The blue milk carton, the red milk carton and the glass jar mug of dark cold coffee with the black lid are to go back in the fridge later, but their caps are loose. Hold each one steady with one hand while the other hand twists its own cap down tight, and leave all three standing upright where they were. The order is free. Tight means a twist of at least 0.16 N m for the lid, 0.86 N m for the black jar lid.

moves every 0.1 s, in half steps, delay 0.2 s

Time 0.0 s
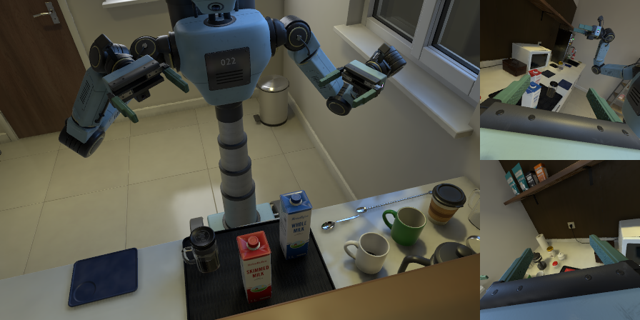C542 R456590393565512425424511436110e378644444 L557627451419507442441492581110e585681528

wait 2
L496496498498500502500
L492492494494502504500e500500498
L486486490492502506500e500500498
L482482486488502506500e500500496
L476474482486502510500e498500492
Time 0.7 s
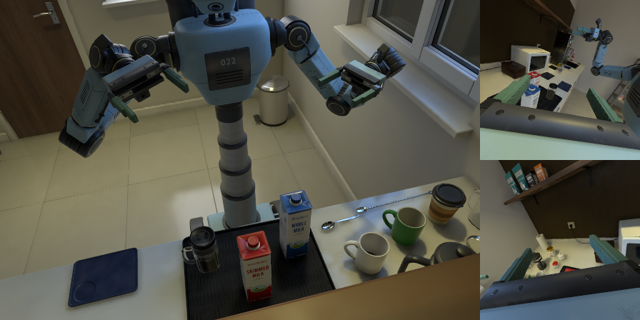C542 R456590393565512425424511436110e378644444 L556625450418503442442494581110e585681527

L472470480482502514500e496502490
L468466478480502516500e496502490
L466462476480502518500e496502490
L466458476478500520500e496500488
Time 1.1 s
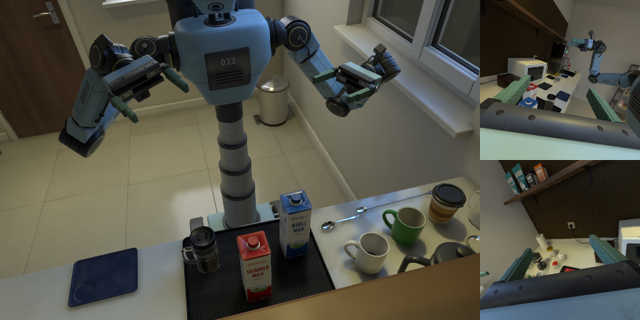C542 R456590393565512425424511436110e378644444 L550619445418489444444499583110e584681525

L464458474478498524500e494504488
L466458472480496526500e492504486
L468458470480494528500e492504486
L470460470482490530500e492502486
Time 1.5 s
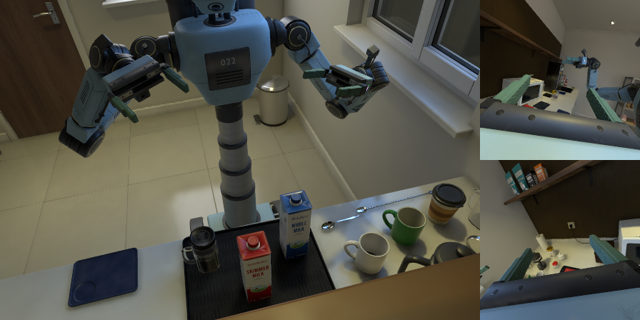C542 R456590393565512425424511436110e378644444 L542611440422467446443502582110e583681522

L472468468486488532500e492504486
L476474466490484532500e492504486
L478484462496482532500e492504484
L480494460502480530500e492502484
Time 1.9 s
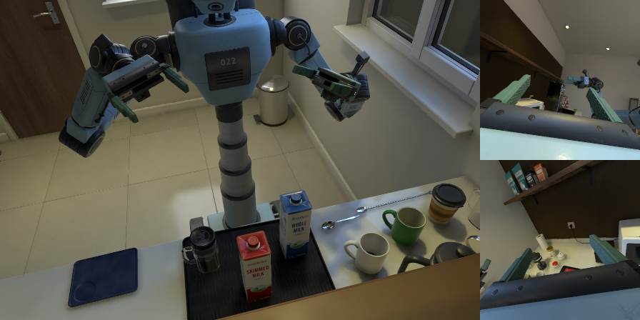C542 R456590393565512425424511436110e378644444 L536604432437446444435497576110e582682519

L482508458506478528500e492502486
L484520458512474526500
L482536456518472522500
L480548460522472518500e490502486
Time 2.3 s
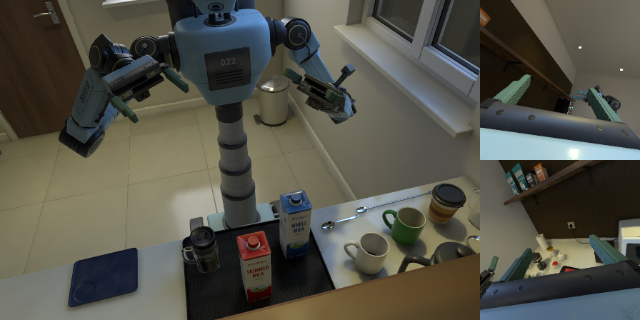C542 R456590393565512425424511436110e378644444 L531605424460438433426480564110e580682516

L478562464528472514500e490502486
L478576468534472508500
L476586476538474504500
L476594484540474498500e494500488
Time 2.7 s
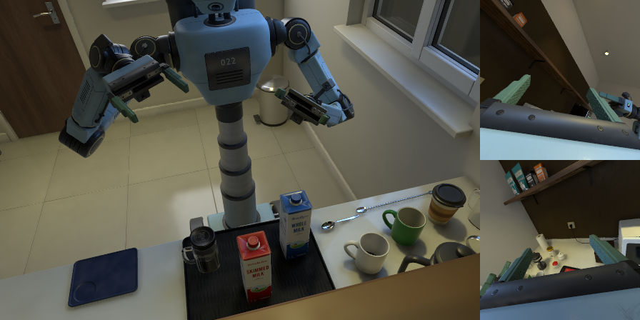C542 R456590393565512425424511436110e378644444 L526619416481450416417462541110e578683513

L474600494542476494500e498498486
L476604502542478488500e498498488
L478602512542482486500e496498490
L480600520542484482500e496498490
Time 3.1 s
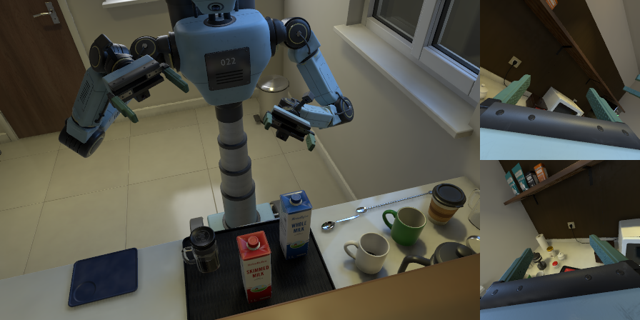C542 R456590393565512425424511436110e378644444 L521640415496477403410459513110e576683511

L482598528540484480500e494500490
L486590534538488480500e494500492
L490580536536490480500e496500492
L494572538534492480500e496498492
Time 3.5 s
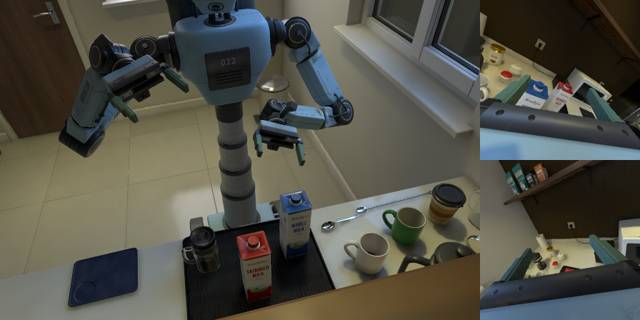C542 R456590393565512425424511436110e378644444 L517660421507506400404472492110e575683509

L496564538530492480500e496500494
L498556536526494482500e496500496
L498546532522496484500e498500496
L500536526516498486500e498500496
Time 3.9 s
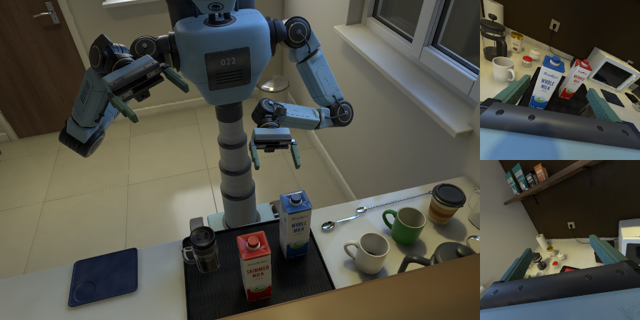C542 R456590393565512425424511436110e378644444 L517674430515526404402489482110e575683508

L502526520512498490500e498500498
L502518516510498492500e498500498
L500508508
hold
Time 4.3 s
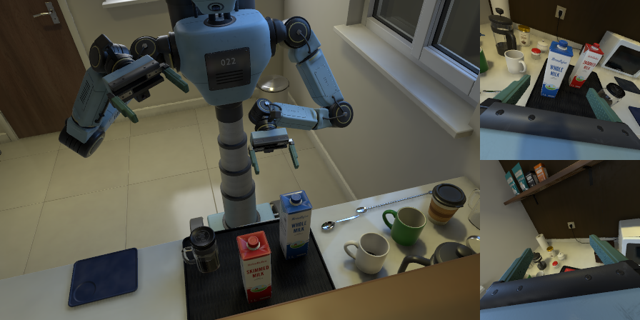C542 R456589393565512425424511436110e378643444 L517680435519533408402500480110e574683507

L500500500
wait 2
R508506500500498504500 L500502496
R516516500502494508495 L502506492
R528528502504488516500 L504508488
R538540504504484522494 L504510484
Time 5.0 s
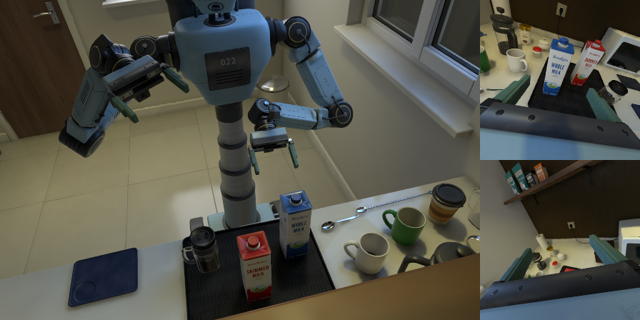C542 R457590393565513426424510435110e378643443 L517681435519534408402500480110e574683507

R548546504504480528500 L504512478
R552550502504478530495 L506516472
R554554502506478530500 L506518468
R552554504506478530495 L508522464
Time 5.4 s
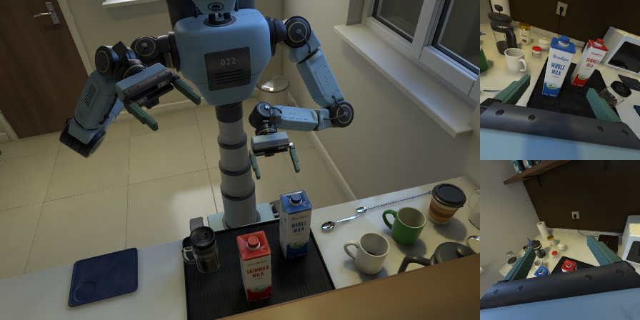C542 R466599394571527435432499426095e381641441 L518683431519534408402500480110e575682506

R550552506506478532500 L506522464
R550554506506478532496 L506524464502500500491
R550554504504478530500 L506520466
R550554504504478530495 L506516470500500500491
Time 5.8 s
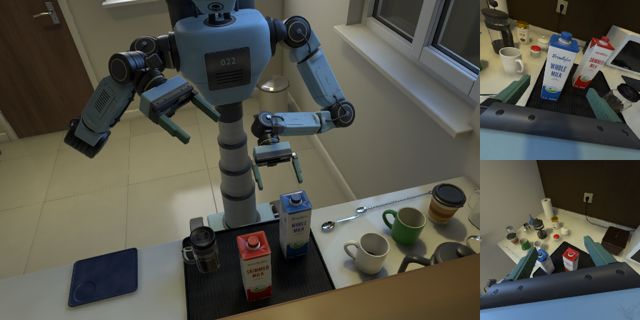C542 R477611395572547448447489416086e388638436 L519688423519534408402500480109e575681504

R550552504506478532500 L504514476
R548552504506478532495 L504512482500502500496
R548552504506478530500 L504510488
R548552504506478530495 L502506492
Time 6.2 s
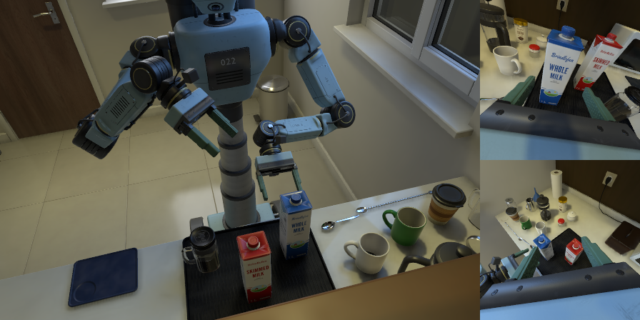C542 R488622396566565462465482408076e398635431 L521692417519534408402500479090e575681503

R546552506506478530500
R546552504504478530495 L500500498
R546550504504478530500
R546552504506478532496
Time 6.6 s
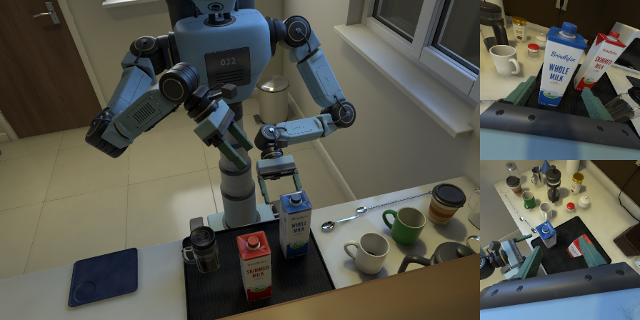C542 R498634397555580476485481403066e410632428 L521693415519534408402500480089e575681502

R546550504506478532500
R546550504504478530495
R546550502504478530500
R544550502504478530495
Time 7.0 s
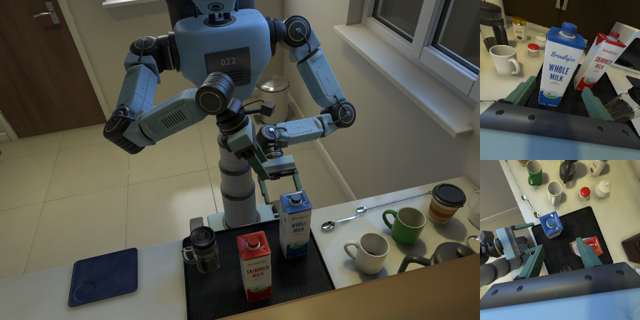C542 R508645397538592488506484401057e426627427 L521693415519534408402500480089e575681502

R546550502504478530500
R546548502504480530496
R542544502504480528500
R536538502504482524500
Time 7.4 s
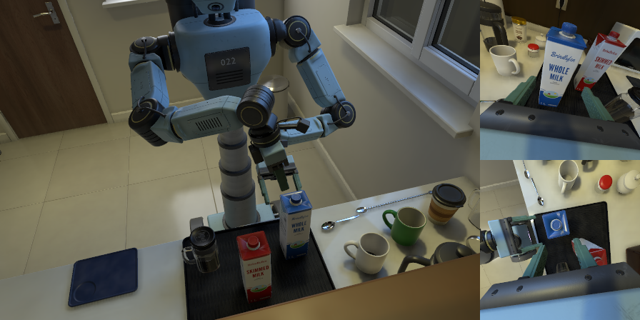C542 R518655398518598496525491404048e445622430 L521693415519534408402500480089e575681502

R526528500502488518500
R516518500500492512500
R506508498500496506500
hold
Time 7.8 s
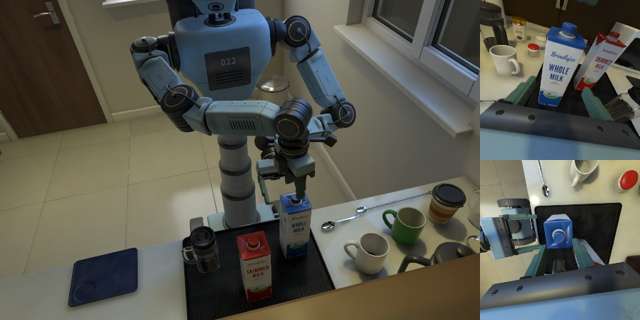C542 R524663398502600500537499407048e461618437 L521693415519534408402500480089e575681502

hold
hold
R500502500500478500500 L506506496
R500502500500454500500 L514514490500500500497
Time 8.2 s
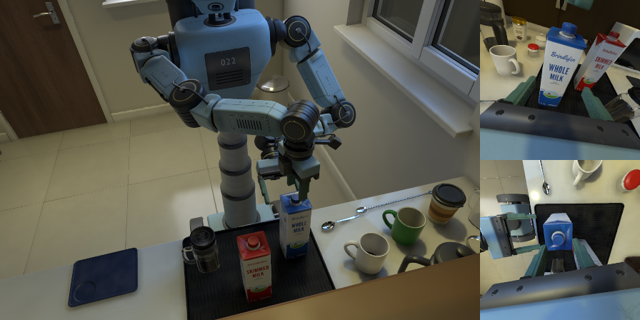C542 R525663398500600500538500408048e462618438 L521693415519534408402500480089e575681502

R500500500500430500500 L518522474
R500500500500416500500 L518524458500500500497
R500500500500410500500 L516522446
R500500500498410500500 L514522442500500500497
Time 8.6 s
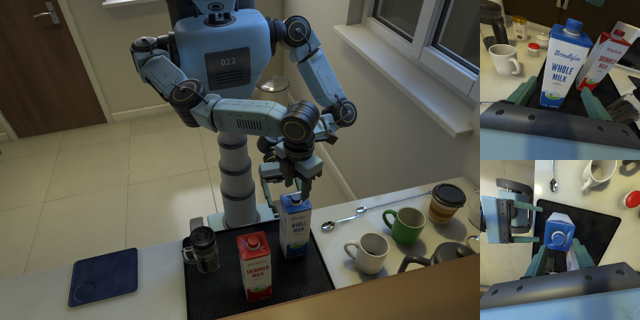C542 R525663398500600500570500429048e462617438 L524696412519534408402500480084e576680502

R500498500498408498500 L512520440
R500500500500408500500 L510518444500500502497
R500500500500410500500 L508514458
R502500502500412500500 L506510474500500500497
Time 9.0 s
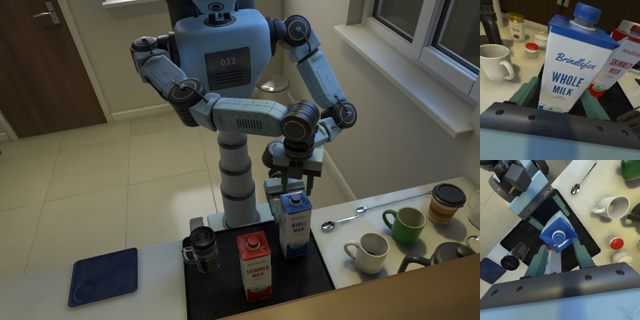C542 R525663398500600500599500488048e462617437 L527700399519534408402500480078e574678496

R500500500500424500500 L502504488
R498500500500442500500 L500500496500500500497
R500500500500466500500
R500500500 L500500500500500500497
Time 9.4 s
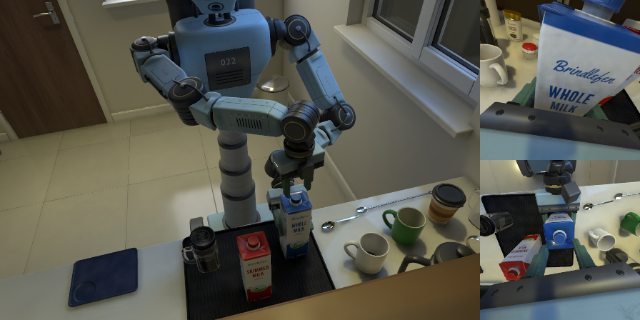C542 R525663398500600500589500546048e462616437 L528702394519534408402500480072e572678494

hold
L500500500500500500497
hold
L500500500500502500497
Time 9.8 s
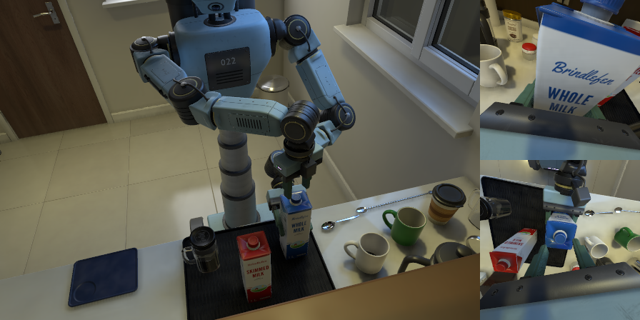C542 R525663398500600500584500554048e462616437 L528702394519534408402500480068e572678494

hold
hold
R500508500500500500496e498514500 Le500500500
R500518502
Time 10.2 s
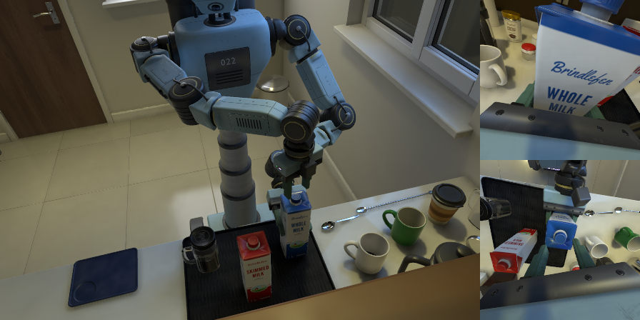C542 R525663398500600500584500554048e462616437 L528702394519534408402501480067e573678494

R500532504500500500497
R500538504500500500497
R500534504500500500497
R500522502500500500497
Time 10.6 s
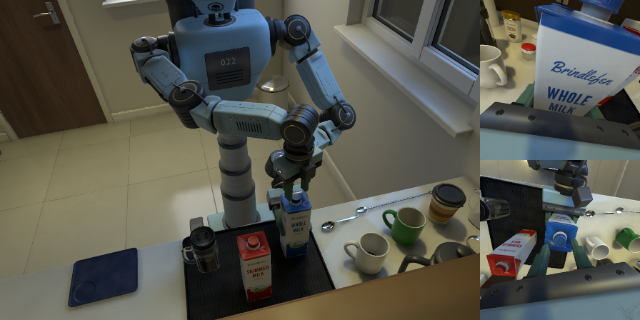C542 R525668399500600500584500554041e461621437 L528702394518534408402500481067e573678494

R500512500500500500497
R500504500500500500497
R500500500500500500497
R500500500500500500497
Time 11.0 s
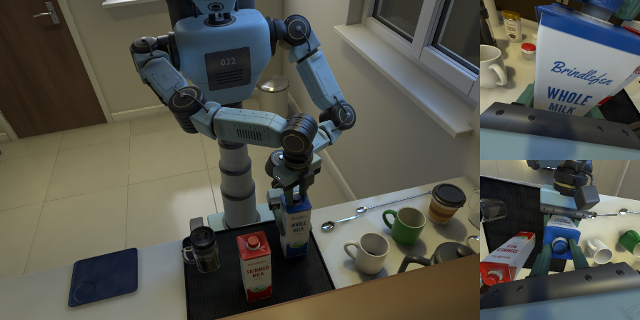C542 R525672399500600501584500554035e461622437 L528702394518534408402500481067e573678494

R500500500500500500497
R502500500500500500497
R502500500500500500497
R500500500500500500497
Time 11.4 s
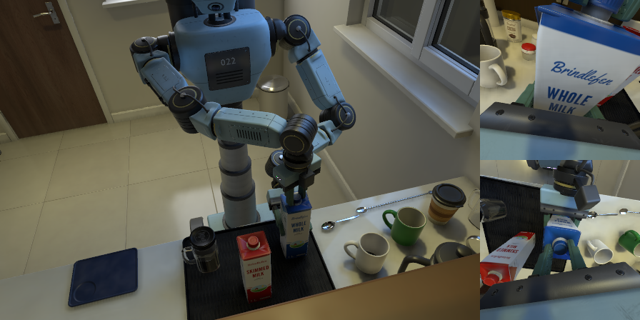C542 R525672399500600501584500554029e461622437 L528702394518534408402500480067e573678494

R500500500500500500497
hold
R500500500500504500497
R500500500500526500500
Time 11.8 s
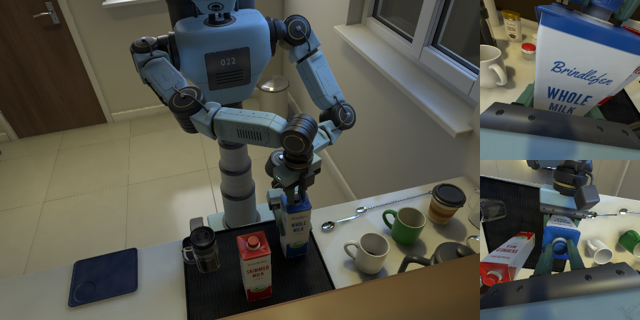C542 R525672399500600501584500554027e461622437 L528702394518534408402500481067e573678494

R500500500500552500500
R500500500500576500500
R500500500500594500500
R500498500500604500500
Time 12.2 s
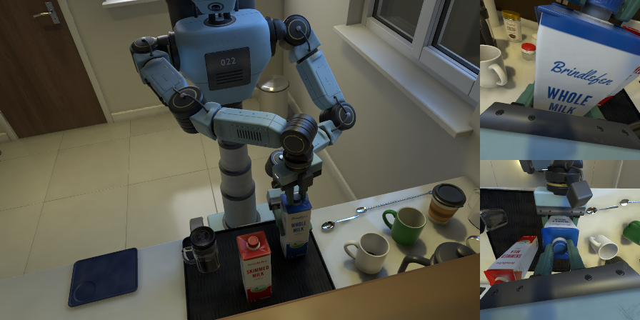C542 R525672399500600500595500531026e461623437 L528702394518534408402500481067e573678494

R500498500502604500500
R500498500502604500500
R500498500500604500500
R500498500500604500500
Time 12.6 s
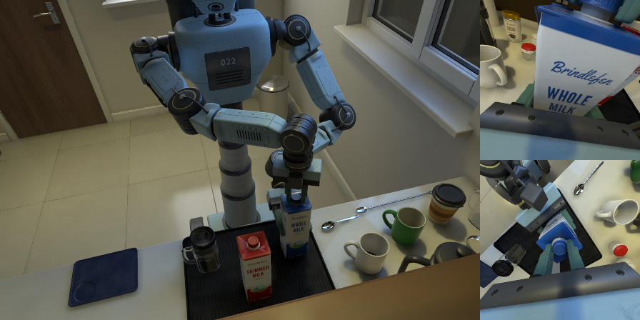C542 R525673399500600500591500458026e460623437 L528702394518534408402500481067e573678494

R500498500502604500500
R500498500502604500500e506508504
R500498500502604500500
R500496502502606500500
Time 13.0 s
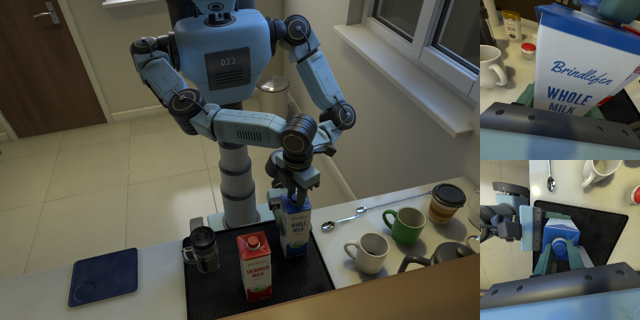C542 R525673399500600500536500407026e461624437 L528702394518534408402501481067e573678494

R500496502502604500500
R500496500502604500500
R500496500502604500500
R500496500502604498500
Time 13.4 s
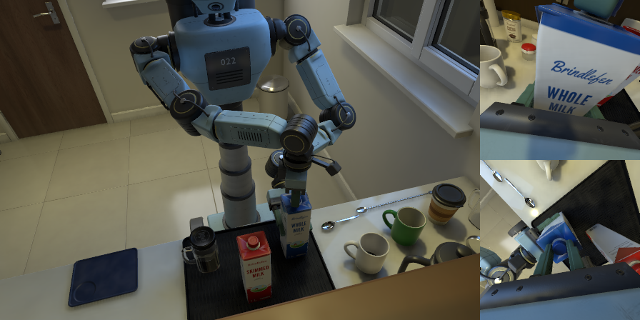C542 R525673399500600500461499408026e462625438 L528702394519534408402501481067e573678494

R500496502500604498500
R500496500500604500500
R500496500502604498500e502508502
R500494500502604498500
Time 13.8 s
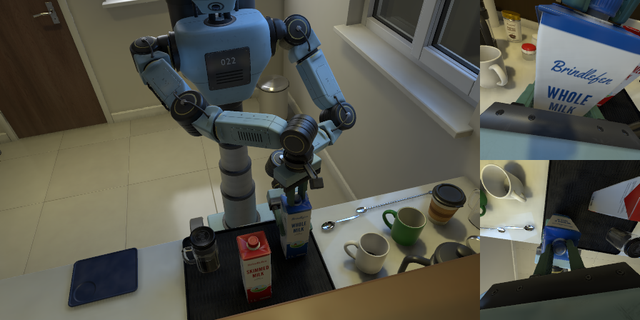C542 R525673399499600499408499461026e462626438 L528702394519534408402501481067e573678494

R500494500502604498500
R500494500500604500500
R500494500500604500500 L500502502
R502494500500604498500
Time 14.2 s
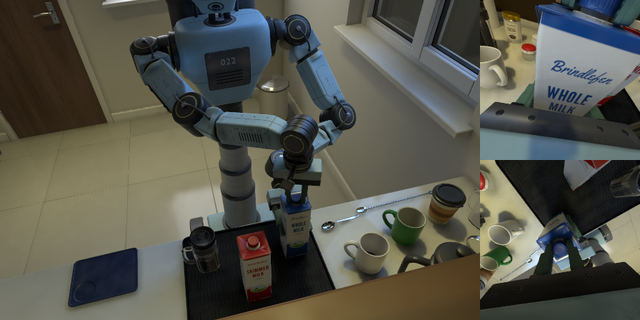C542 R525673399499600500406499535026e463627439 L528702394519534408402501481067e573677494

R500494500500602498500
R500494500500588498500
R500494500500568498500
R500496500500540500500
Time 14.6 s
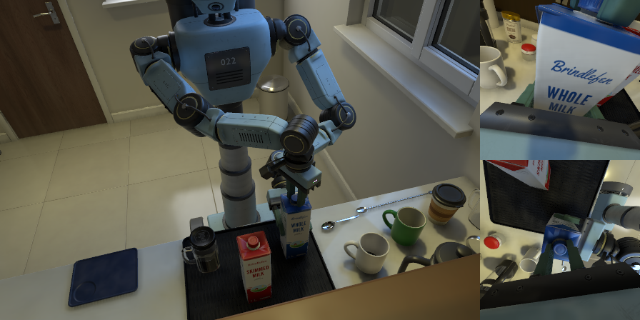C542 R525673399499600500455499589027e463628439 L528702394518534408402501481067e573677494

R500496500500516500500
L502502500500496502500
hold
R500494500500504500500
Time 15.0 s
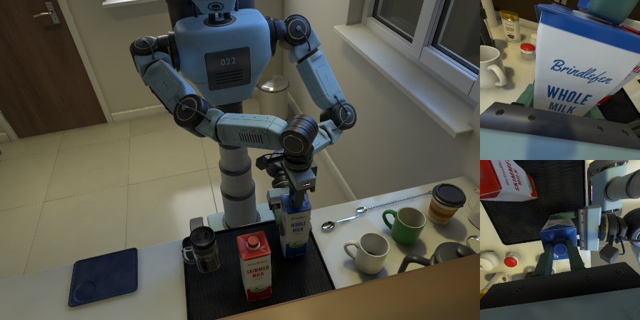C542 R525673399500600500476500597026e463629439 L528702394517534407402501482067e573677495

hold
hold
R500494500500504500510 L502502500500496502513
hold
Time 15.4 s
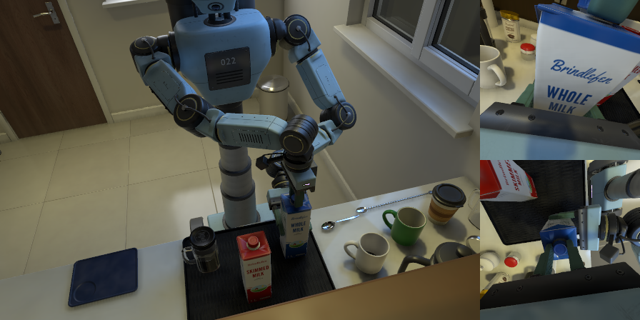C542 R525673399500600500476500597026e463629439 L528702394517534407402500482067e573677495

hold
hold
R500502500500500500510 L500498502500500500513
R500492500 L496496514
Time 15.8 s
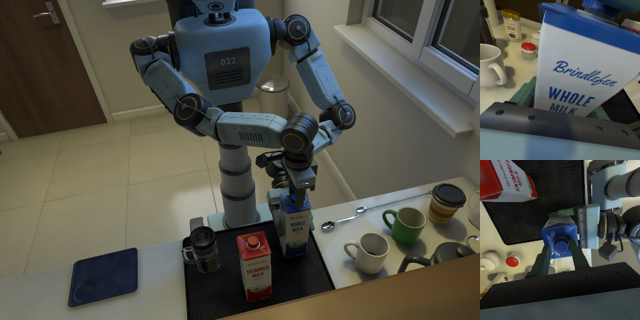C542 R525672399500600500478500597036e463628439 L528702394518534408402500480080e573678495

R500480500 L494494528
R500466502e494474494 L490490550
R500458502e496464492 L484488568
R498460500e500472496 L471488576500504500500
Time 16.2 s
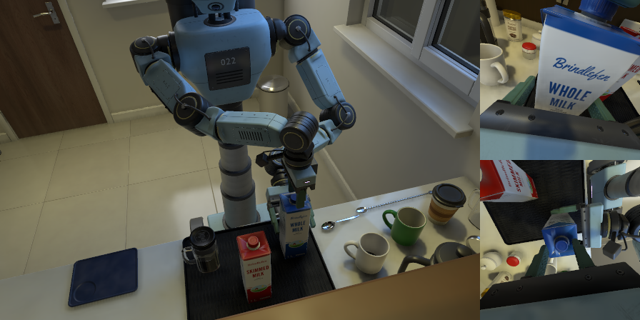C542 R525669399500600500478500597046e463626439 L527701398518534408402500481093e574679498

R498472500e500486500 L455494574498510500500
R488490500e486500490 L432504557494520500500
R474508498e462510480 L412512537492530500500
R452522498e438526470 L406512515490536500500
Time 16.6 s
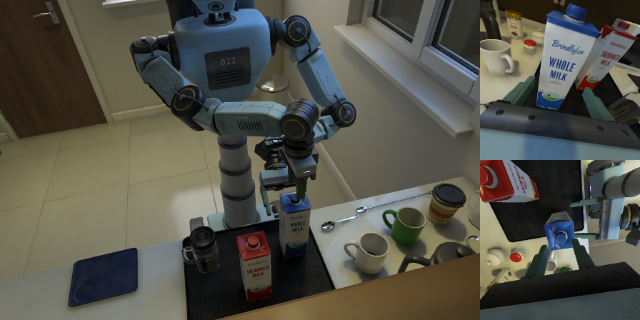C542 R525662399500600500478500597046e461622437 L519700414513533407401499486093e575682504

R432528499 L410514501490536502500
R416534497 L414512491490536502500
R408540497 L416512485492536502500
R404542495e398536483 L418512483492538502500
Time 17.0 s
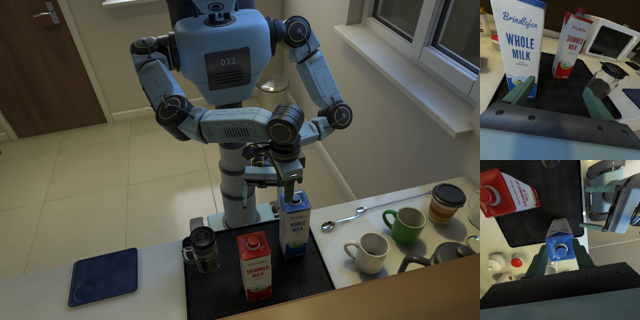C542 R513667399500600500478500597046e445629431 L500703416488527404401498512093e571683502

R404540493e398524489 L422512483490536500505
R406540489e404518495 L428512485492534500500
R404542487500500500504e410524503 L438510484494530502505
R408542483e418524509 L456508488496522502500
